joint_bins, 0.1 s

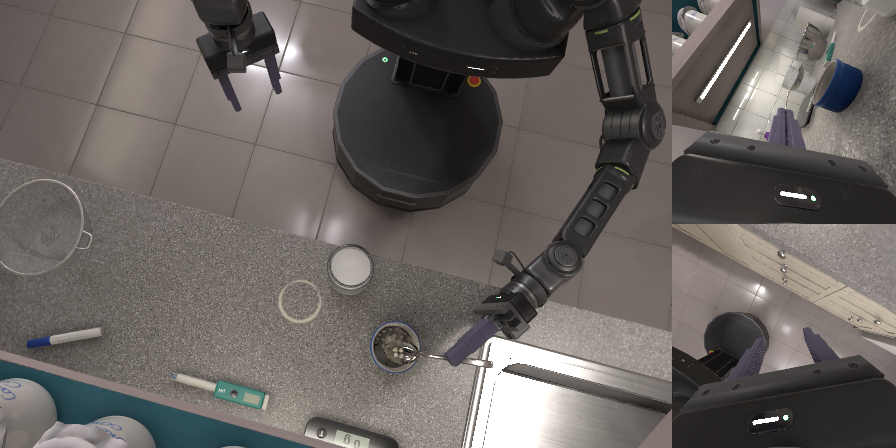R joints 111 19 112 109 -33 73 -32, 432 -329 159, 14 11 -98, 65 -76 0, 66. L joints 57 107 92 83 -45 12 -161, 778 113 93, 80 -60 11, 1 -17 -99, 2. Torso joints 557. Camera 799 -90 968, -21 -5 -98, -25 97 0

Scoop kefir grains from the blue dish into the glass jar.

128 128 128 128 128 128 128 152 128 128 128 128 128 128 128 0 128
